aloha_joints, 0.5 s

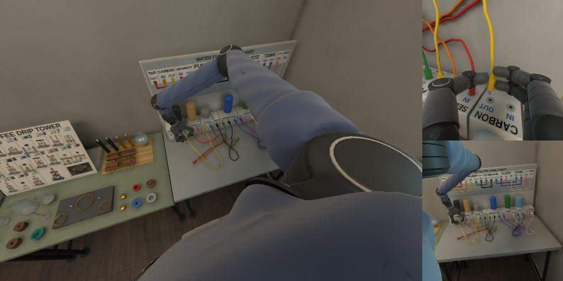R joints 85 28 -119 83 -75 -8 70, 782 -285 68, -6 -30 -95, 20 93 -30, 7, tips 0 -18 158, 15 9 160, -15 14 160. Torso joints 876. Base. Head -34 52. Camera 122 -49 905, 51 -35 -79, -57 -82 0
[1.478, 0.482, -2.070, 1.447, -1.312, -0.136, 1.214, 0.04, 0.000, -0.018, 0.158, 0.015, 0.009, 0.160, -0.015, 0.014, 0.160, 0.876, 0.000, 0.000, 0.000, -0.601, 0.901]

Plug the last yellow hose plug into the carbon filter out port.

[1.469, 0.463, -2.081, 1.389, -1.294, -0.133, 1.175, 0.00, 0.000, -0.005, 0.152, 0.015, -0.001, 0.155, -0.015, 0.003, 0.156, 0.874, 0.000, 0.000, 0.000, -0.601, 0.901]
